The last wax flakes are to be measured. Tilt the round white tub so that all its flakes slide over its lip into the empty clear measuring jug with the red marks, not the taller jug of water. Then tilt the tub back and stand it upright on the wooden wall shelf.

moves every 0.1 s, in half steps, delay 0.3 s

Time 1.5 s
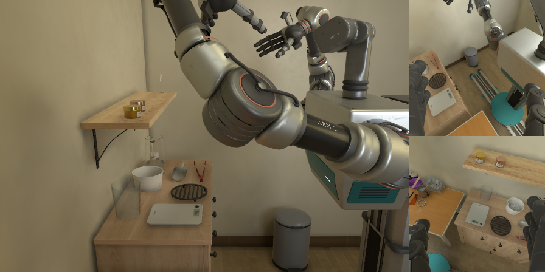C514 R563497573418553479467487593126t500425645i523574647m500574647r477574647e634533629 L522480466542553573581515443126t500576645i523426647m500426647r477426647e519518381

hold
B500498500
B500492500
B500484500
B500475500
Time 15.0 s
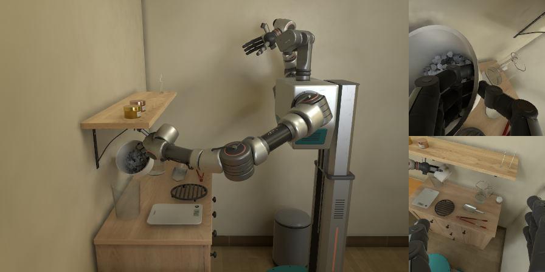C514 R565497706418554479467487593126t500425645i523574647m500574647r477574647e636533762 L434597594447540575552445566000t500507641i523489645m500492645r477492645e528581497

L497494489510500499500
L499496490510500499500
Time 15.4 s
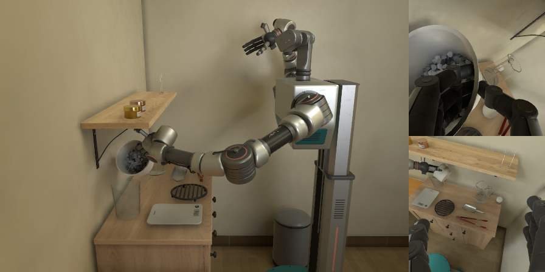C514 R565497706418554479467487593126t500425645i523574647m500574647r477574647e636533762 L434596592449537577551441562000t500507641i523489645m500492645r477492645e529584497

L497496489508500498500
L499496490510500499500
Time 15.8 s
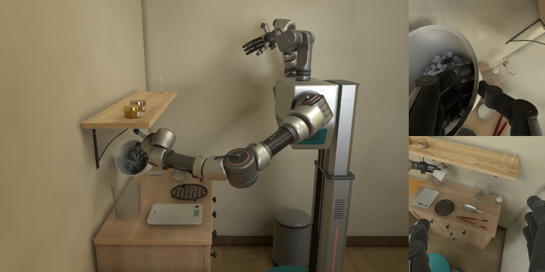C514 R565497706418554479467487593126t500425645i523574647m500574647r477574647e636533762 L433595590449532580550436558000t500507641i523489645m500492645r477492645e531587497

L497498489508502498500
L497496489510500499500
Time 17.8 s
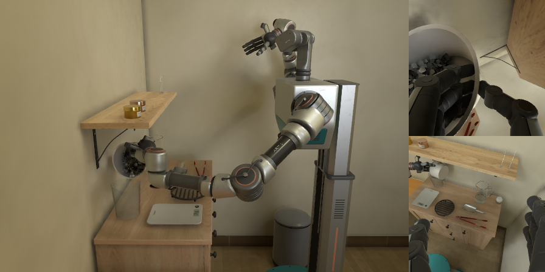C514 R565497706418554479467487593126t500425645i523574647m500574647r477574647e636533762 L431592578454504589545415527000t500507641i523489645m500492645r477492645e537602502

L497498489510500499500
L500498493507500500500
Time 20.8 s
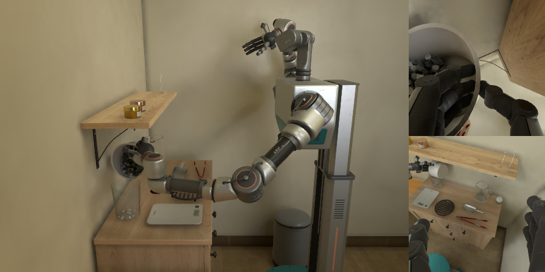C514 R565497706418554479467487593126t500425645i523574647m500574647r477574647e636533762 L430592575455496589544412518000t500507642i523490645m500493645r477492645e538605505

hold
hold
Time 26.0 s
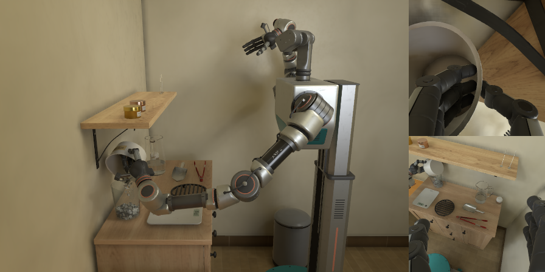C514 R565497706418554479467487593126t500425645i523574647m500574647r477574647e636533762 L427593556453456577534411469000t500507642i523491645m500493645r477491645e537612517

L499502494506500499500
L499502494506500499500
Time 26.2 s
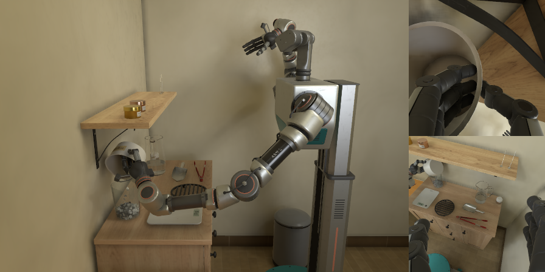C514 R565497706418554479467487593126t500425645i523574647m500574647r477574647e636533762 L427593556453455576534412468000t500507642i523491645m500493645r477491645e537612518

L498502492507500500500
L498502492507500500500
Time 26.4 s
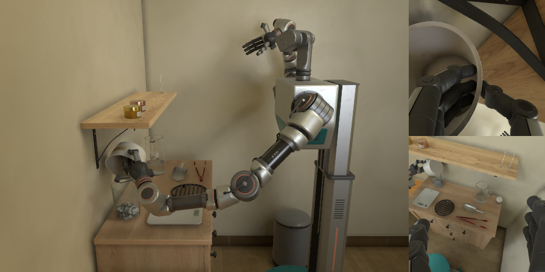C514 R565497706418554479467487593126t500425645i523574647m500574647r477574647e636533762 L427594555453453575533412466000t500507642i523491645m500493645r477491645e537612519

L498502492508500498500
L498504492508500498500
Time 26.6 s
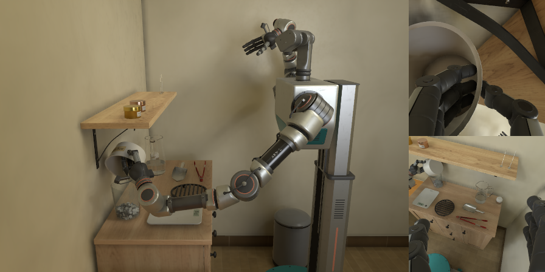C514 R565497706418554479467487593126t500425645i523574647m500574647r477574647e636533762 L427594555453452574533412464000t500507642i523491645m500493645r477491645e537612519

L498504492508500498500
L499504490510500499500
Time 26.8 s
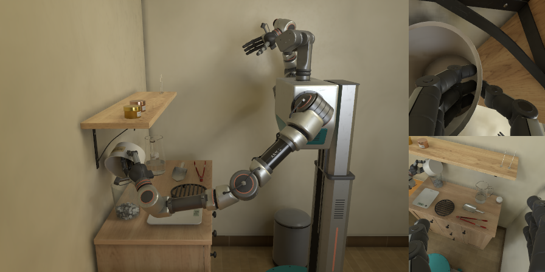C514 R565497706418554479467487593126t500425645i523574647m500574647r477574647e636533762 L426594553453450573533413462000t500507642i523491645m500493645r477491645e537612520

L499506490510500499500
L498506492508500498500
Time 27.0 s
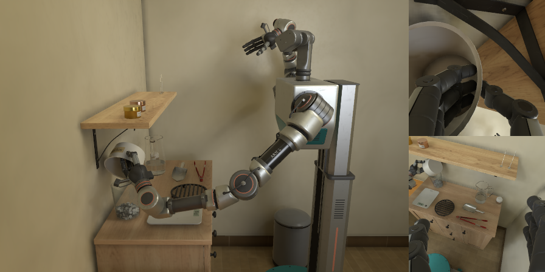C514 R565497706418554479467487593126t500425645i523574647m500574647r477574647e636533762 L426594552452448571532414459000t500507642i523491645m500493645r477491645e536612521

L497504489508500498500
L497504489510500499500
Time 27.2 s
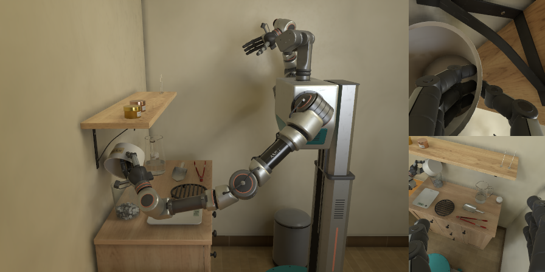C514 R565497706418554479467487593126t500425645i523574647m500574647r477574647e636533762 L426595551452446569531416456000t500507642i523491645m500493644r477491645e536612522

L499504494508500498500i500514494r500512495
L499500497
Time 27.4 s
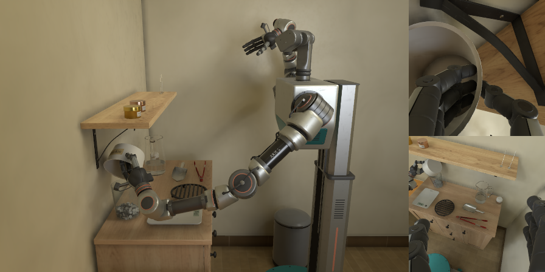C514 R565497706418554479467487593126t500425645i523574647m500574647r477574647e636533762 L426596550452444568531417453000t500507642i523491645m500493644r477491645e536612523

hold
hold
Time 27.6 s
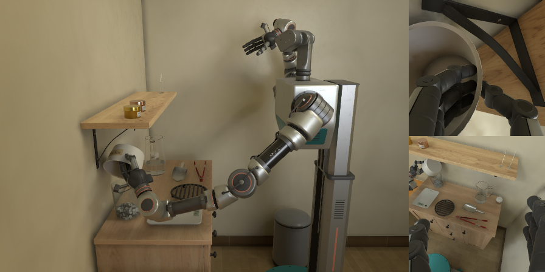C514 R565497706418554479467487593126t500425645i523574647m500574647r477574647e636533762 L425596549451442566530419450000t500507642i523491645m500493644r477491645e535612524

hold
hold
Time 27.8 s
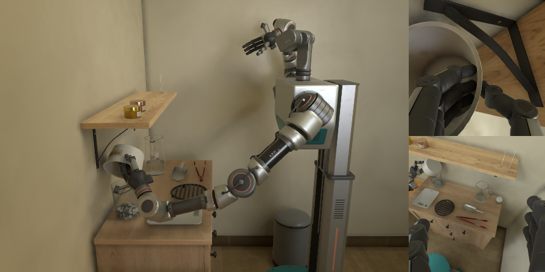C514 R565497706418554479467487593126t500425645i523574647m500574647r477574647e636533762 L425596549451442565529419449000t500507642i523491645m500493645r477491645e535612524

L504490512489500503500
L509478524478500505500
L510476532470500507500e516500458
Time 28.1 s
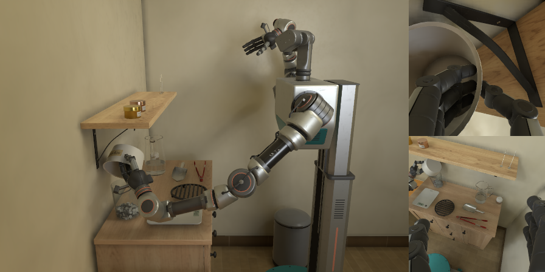C514 R565497706418554479467487593126t500425645i523574647m500574647r477574647e636533762 L425596549451441565530419449000t500507642i523491645m500493645r477491645e535612524

L510478537465500507500
L511482540462500507500
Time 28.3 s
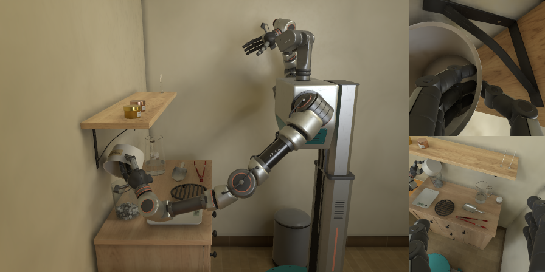C514 R565497706418554479467487593126t500425645i523574647m500574647r477574647e636533762 L426595550451443566530418452000t500507642i523491645m500493645r477491645e536612523

L512484541462498507500
L514488542462500507500
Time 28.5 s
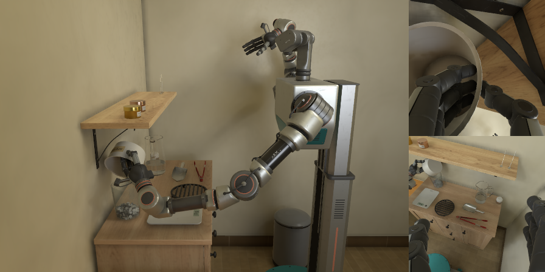C514 R565497706418554479467487593126t500425645i523574647m500574647r477574647e636533762 L427593553453450572533414461000t500507642i523491645m500493645r477491645e537613519

L517490541462500507500
L517492541462500507500
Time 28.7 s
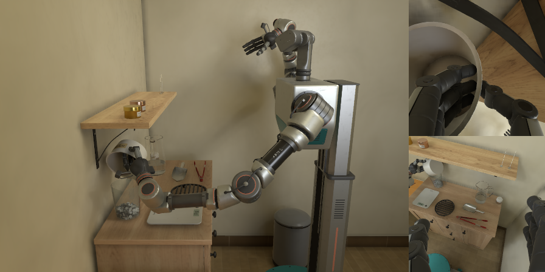C514 R565497706418553479467487593126t500425645i523574647m500574647r477574647e636533762 L428591558454459579535410474000t500507642i523491645m500493645r477491645e538612514

L517494544462500507500
L519494545462500507500
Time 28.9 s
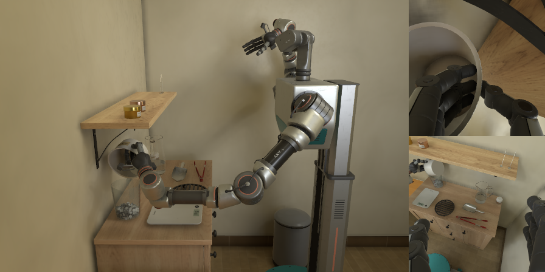C514 R565497706418554479467487593126t500425645i523574647m500574647r477574647e636533762 L429590562455469584538408487000t500507642i523491645m500493645r477492645e540611510

L522496544462500507500
L524498545464500506500
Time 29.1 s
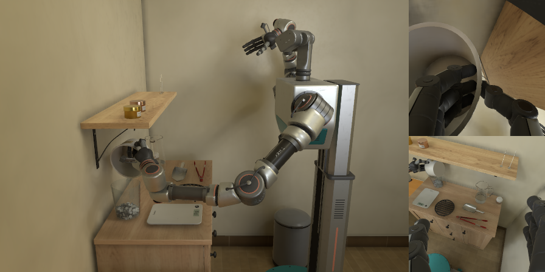C514 R565497706418554479467487593126t500425645i523574647m500574647r477574647e636533762 L431589567455480587540409500000t500507642i523491645m500493645r477492645e540609506

L524498545464500506500
L525502546462500507500
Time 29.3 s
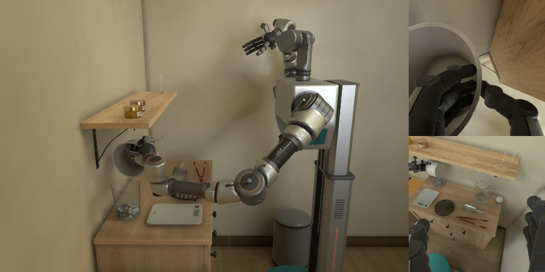C514 R565497706418554479467487593126t500425645i523574647m500574647r477574647e636533762 L433589572455491589543411513000t500507642i523490645m500493645r477492645e540606502

L535506546465500507500
L560514544471502505500
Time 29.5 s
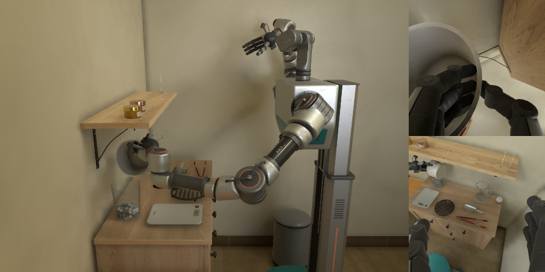C514 R565497706418554479467487593126t500425645i523574647m500574647r477574647e636533762 L436589577455502589545414525000t500507642i523490645m500493645r477492645e540602499

L584520543476502504500
L598520543481502504500
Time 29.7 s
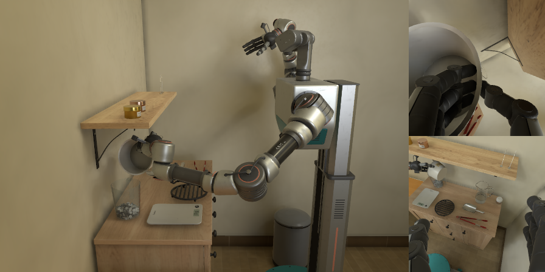C514 R565497706418554479467487593126t500425645i523574647m500574647r477574647e636533762 L439589582455514588547420537000t500507642i523490645m500493645r477492645e538597495

L601512542481502504500
L601498542481504504500
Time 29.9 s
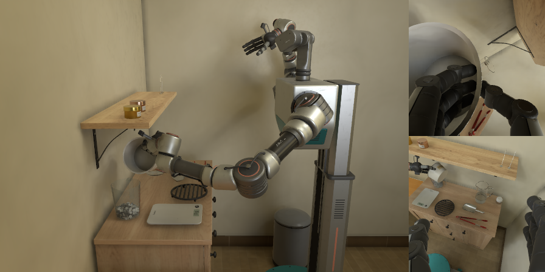C514 R565497706418554479467487593126t500425645i523574647m500574647r477574647e636533762 L445591587454523586549426546000t500507642i523490645m500493645r477492645e539593491

L601484539482504503500
L597466537480504502500
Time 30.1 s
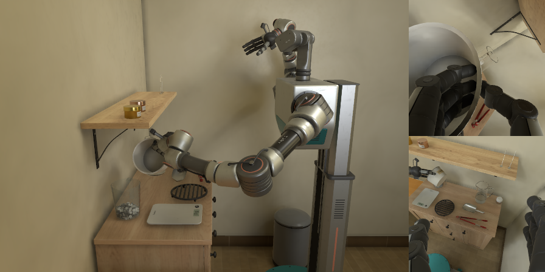C514 R565497706418554479467487593126t500425645i523574647m500574647r477574647e636533762 L455593592454528584551430551000t500507642i523490645m500493645r477492645e541589485

L590448533479502503500
L581432529477502502500e475436506
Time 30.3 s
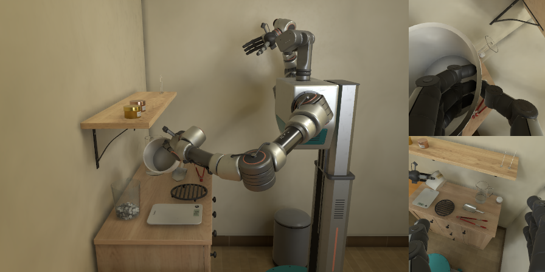C514 R565497706418554479467487593126t500425645i523574647m500574647r477574647e636533762 L466594596453533582553435555000t500507642i523490645m500493645r477492645e541581481

L571420526477502502500e468432518
L558410524476502504500
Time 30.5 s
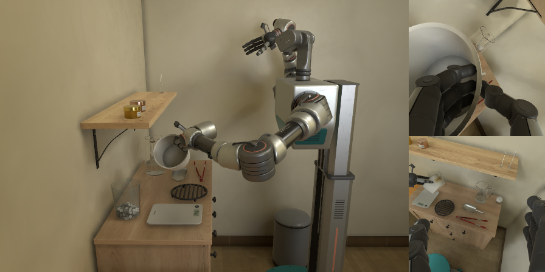C514 R565497706418554479467487593126t500425645i523574647m500574647r477574647e636533762 L477590600454537580554440559000t500507642i523490645m500493645r477492645e540572478

L547402522478502505500
L536396522478502505500
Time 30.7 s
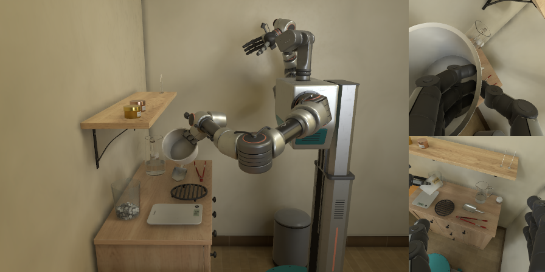C514 R565497706418553479467487593126t500425645i523574647m500574647r477574647e636533762 L486584603453543577555446563000t500507642i523490645m500493645r477492645e538566479

L524392522476502504500
L511392521475502503500e467400553
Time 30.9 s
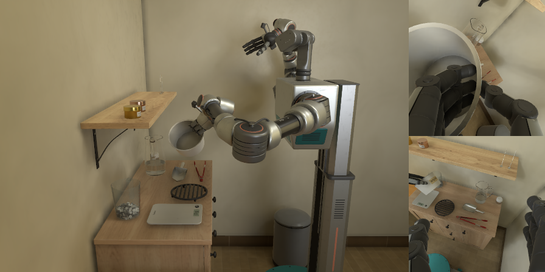C514 R565497706418554479467487593126t500425645i523574647m500574647r477574647e636533762 L493574605452548574556452568000t500507642i523490645m500493645r477492645e534558481

L496392521474502505500
L479394522472502506500
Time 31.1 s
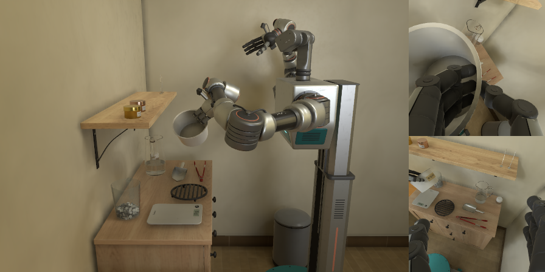C514 R565497706418554479467487593126t500425645i523574647m500574647r477574647e636533762 L497563607452553570557459571000t500507642i523490645m500493645r477492645e530550486

L466398524471502508500
L448408527469502509500
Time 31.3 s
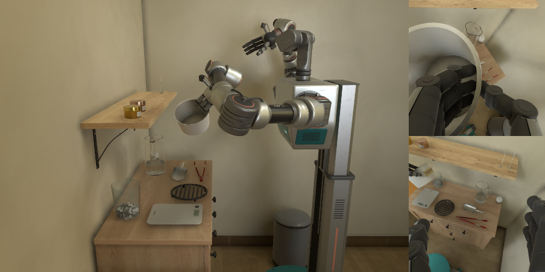C514 R565497706418554479467487593126t500425645i523574647m500574647r477574647e636533762 L498551609451559565558467574000t500507642i523490645m500493644r477492645e526539491

L430422529469502509500
L414442531469502509500
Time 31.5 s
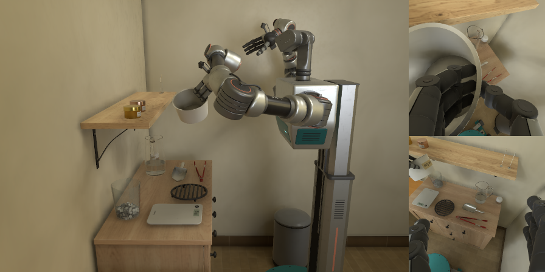C514 R565497706418554479467487593126t500425645i523574647m500574647r477574647e636533762 L496540611451564559560476577000t500507642i523490645m500493644r477492645e524529499

L404462532469500509500
L397486533470500510500
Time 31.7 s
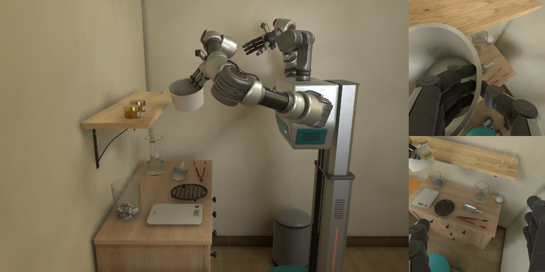C514 R565497706418554479467487593126t500425645i523574647m500574647r477574647e636533762 L491530614449569551561487578000t500507642i523490645m500493644r477492645e522520507

L394504533473500509500
L394520533479500508500
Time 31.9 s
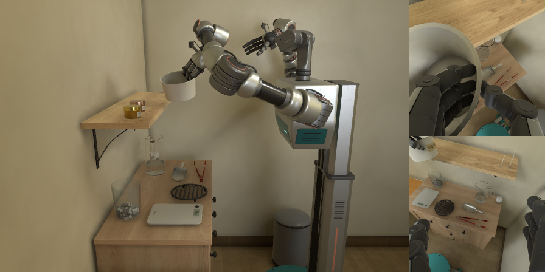C514 R565497706418554479467487593126t500425645i523574647m500574647r477574647e636533762 L482523617448574543562498578000t500507642i523490645m500493644r477492645e521513517

L400532532487500506500
L409538528
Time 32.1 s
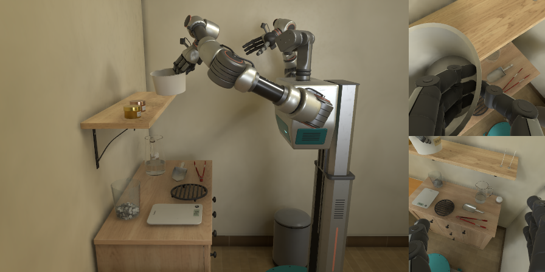C514 R565497706418554479467487593126t500425645i523574647m500574647r477574647e636533762 L472521621446577535562509578000t500507642i523490645m500493644r477492645e520510527

L423540525
L442540518
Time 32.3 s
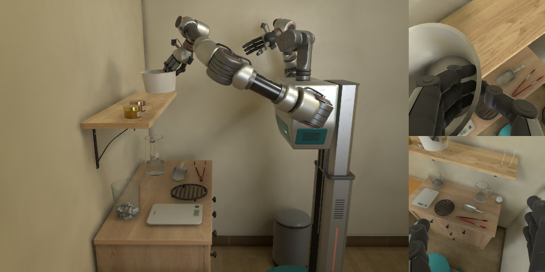C514 R565497706418554479467487593126t500425645i523574647m500574647r477574647e636533762 L460522625445578528563517576000t500507642i523490645m500493644r477492645e519509537

L460538511
L477534507
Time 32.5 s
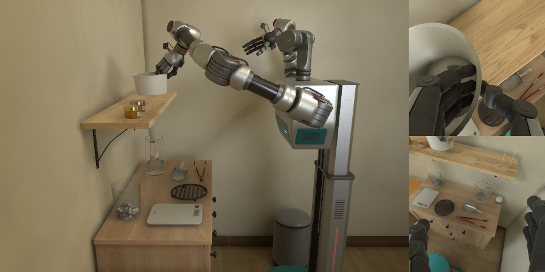C514 R565497706418554479467487593126t500425645i523574647m500574647r477574647e636533762 L451526628444579526563519576000t500507642i523490645m500493644r477492645e517511544

L489530503499500502500
L496526500499500502500
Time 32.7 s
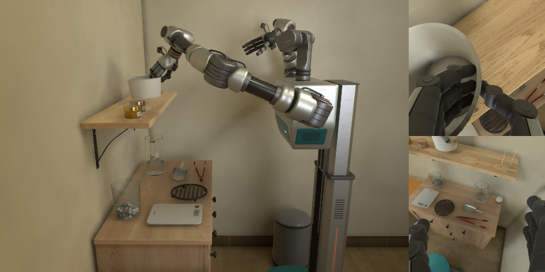C514 R565497706418554479467487593126t500425645i523574647m500574647r477574647e636533762 L444530630444579526562519576000t500507642i523490645m500493644r477492645e516514548

L499522497
L501512498
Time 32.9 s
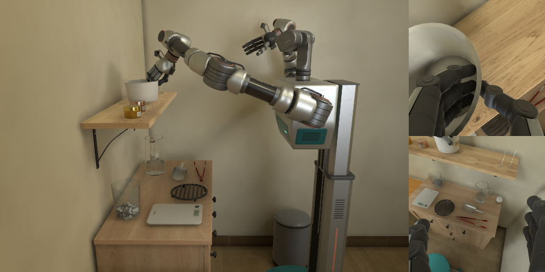C514 R565497706418554479467487593126t500425645i523574647m500574647r477574647e636533762 L441534631444578526562519576000t500507642i523490645m500493644r477492645e515516549

L500504500
hold
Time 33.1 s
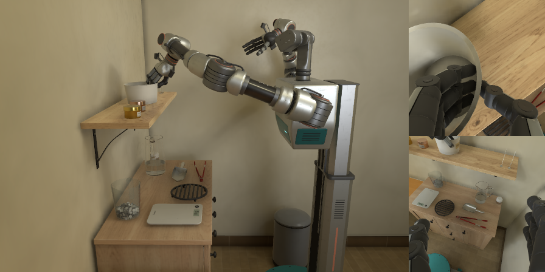C514 R565497706418554479467487593126t500425645i523574647m500574647r477574647e636533762 L441537631443578526562520576000t500507642i523490645m500493644r477492645e515517549

hold
Lt500485492i500511496m500510495r500509496
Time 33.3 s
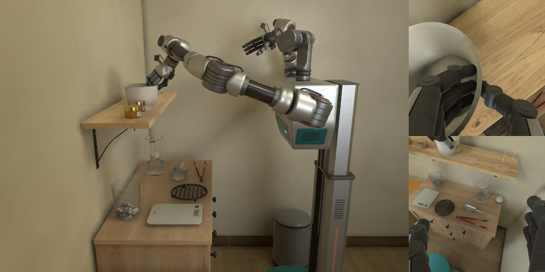C514 R565497706418554479467487593126t500425645i523574647m500574647r477574647e636533762 L441538631443578526562520576000t500507642i523490645m500493645r477492645e514518548

Lt500495498i500504499m500504499r500503499
Lt500501500i500499500m500499500r500499500
Lt500501500i500499500m500499500r500499500
Lt500501500i500498500m500498500r500498500
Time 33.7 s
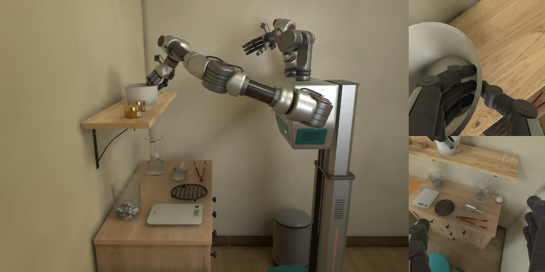C514 R565497706418554479467487593126t500425645i523574647m500574647r477574647e636533762 L441538631443578526562520576000t500508642i523490646m500492645r477491646e514518548

Lt500502500i500498500m500498500r500498500
Lt500507500i500494500m500493500r500493500
Lt500512501i500491500m500491500r500489500
Lt500510502i500493501m500491501
Lt500507502m500494501r500495501
